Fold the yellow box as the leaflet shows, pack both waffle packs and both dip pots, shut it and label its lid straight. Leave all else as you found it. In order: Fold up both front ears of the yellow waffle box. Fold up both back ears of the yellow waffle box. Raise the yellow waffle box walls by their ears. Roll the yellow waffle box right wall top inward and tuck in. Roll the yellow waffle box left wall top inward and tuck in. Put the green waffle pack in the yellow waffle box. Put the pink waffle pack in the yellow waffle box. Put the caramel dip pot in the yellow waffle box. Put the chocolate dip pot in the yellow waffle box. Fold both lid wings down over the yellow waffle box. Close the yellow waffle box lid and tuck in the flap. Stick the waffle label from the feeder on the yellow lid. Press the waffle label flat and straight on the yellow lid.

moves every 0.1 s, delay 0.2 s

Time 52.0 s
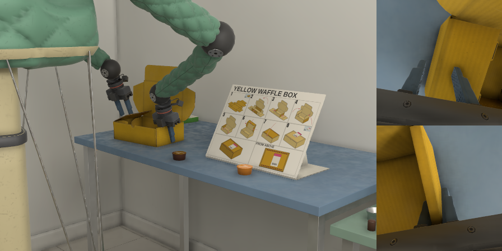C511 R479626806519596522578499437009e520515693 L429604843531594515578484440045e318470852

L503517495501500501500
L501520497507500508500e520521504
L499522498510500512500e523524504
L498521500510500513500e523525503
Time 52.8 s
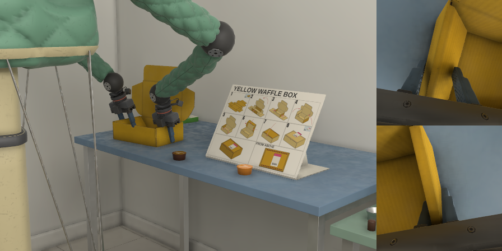C511 R478626806518596523578500438009e520514693 L432619841527595518579489439046e326481852

hold
hold
L499500500
hold
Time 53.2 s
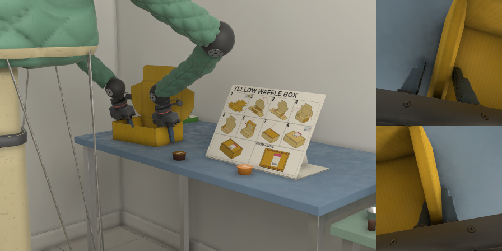C511 R478626806518596523579500438009e520514693 L429624843520595524579499439046e329486852

L498499500501500501460
L497499501501500501460
L497499502501499500460
L496499503501499501500
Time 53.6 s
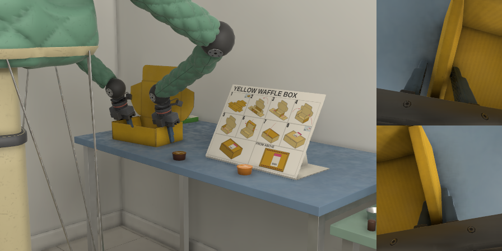C511 R478626806518596523579500438009e520515693 L430624842519595524579499439031e329486852

hold
hold
hold
hold
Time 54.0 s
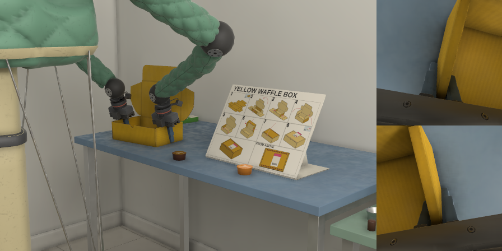C511 R478626806518596523579500438009e520515693 L428624844519595525579500439009e329485852

L501503499500499500508
L500506499
L500507499
L500507499
hold
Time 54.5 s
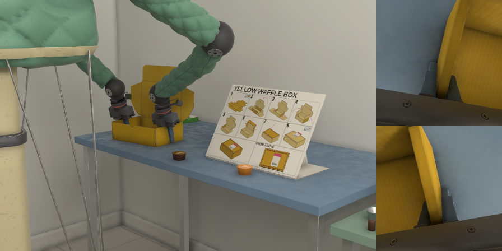C511 R478626806518596523579500438009e520515693 L428625843519595525579500439010e329486852

hold
hold
hold
R500499499500500500500 L500499499500500500500
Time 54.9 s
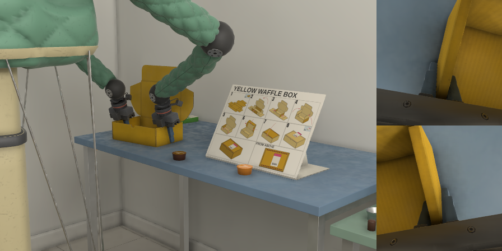C511 R478626806518596523579500438009e520515693 L428625844519595524579500439010e329486852

hold
hold
hold
R499498498 L499498498
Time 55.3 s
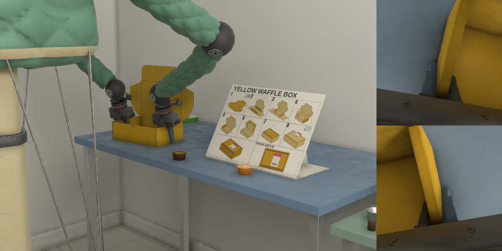C511 R478626806518596523579500438009e520515693 L428625844519595524579500439010e329486852

hold
hold
hold
L500498499
R500498499500500500517 L500498499500500500516
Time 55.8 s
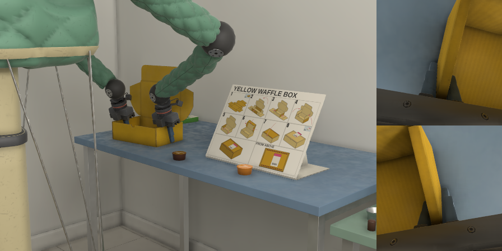C511 R478626806518596523579500438009e521514693 L428625843519595524579500439010e329486852

hold
hold
hold
hold
hold
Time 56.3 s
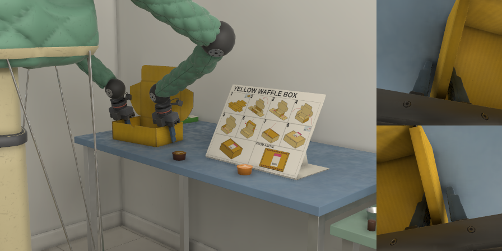C511 R478625806518596523579500438026e521514693 L428625844519595524579500439026e329486852

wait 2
R499497498501500499500 L499497498
R499494496502500498500 L499495496
R497483493 L497484493501499500500
R493467490 L493467490
R490450486 L490452487
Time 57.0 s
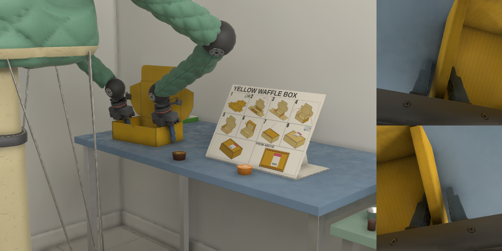C511 R478624805519595524579500438026e521514693 L428624843519595524579500439026e329485852

R487437483 L489444484
R491433476501500501500 L486450492499497500500
R501437467502500503500 L482463509498492501500
R512441458503500505500e536468460 L478478531497484502500
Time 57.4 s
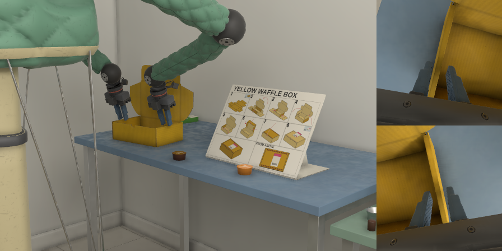C511 R474603800519595525579500438026e529505690 L425605838519595525580500439026e321475852

R519448453504500507500 L477491548495476502500
R522451450506501508500 L479498560494470502500
R524452448506501508500 L484501564493466502500
R524451448506501508500 L492504561493465502500
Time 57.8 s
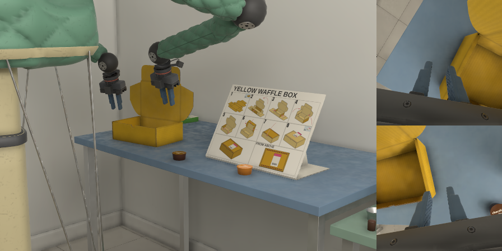C511 R479581783512595530578509438026e543492673 L416598852510597523593499462026e314464851

R523452448505500507500 L501506557493464501500
R520457454504500506500 L510507551493464500500
R517464462503500504500 L519506547493464498500
R512474474502500503500 L526506543493464497500
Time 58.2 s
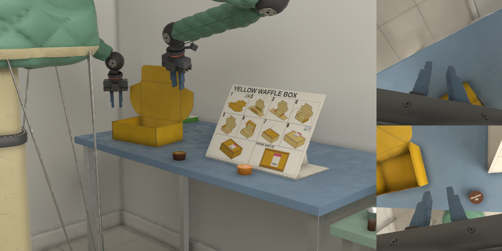C511 R489561763504593538576522439026e555482644 L414600877499599515599500511026e316465851

R505487486 L531506537493465497500e538530508
R501494494 L536505534494464496500
L539503529495465495500
L540502524496465494500
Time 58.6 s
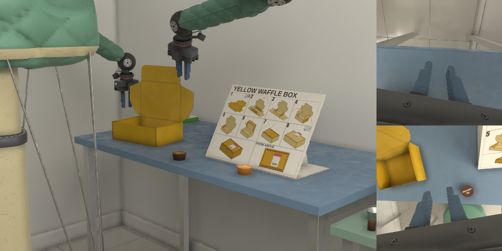C511 R493553754500592540575526440026e558475628 L425603895498600502581500559026e326475854

R499499498 L543500521497465494500
L545498520497465493500
L547498519498464492500e540524501
L548498519499464492500
